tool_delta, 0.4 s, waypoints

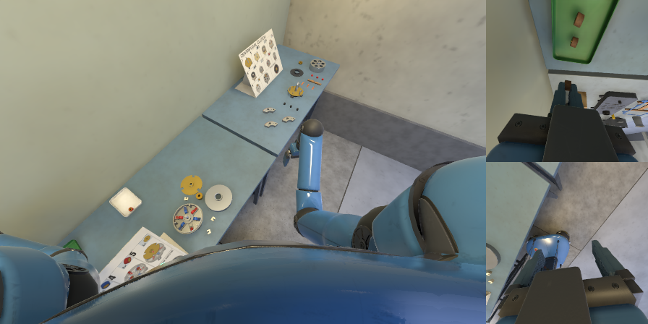R 246 715 424, 0 100 0, 99 0 17, 94. L -825 781 -14, -29 90 -32, 73 -1 -68, 11. Base. Camera 895, 0 86 51, 100 0 0

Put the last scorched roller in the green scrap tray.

R500500500 L535510550506497509489 B500500499
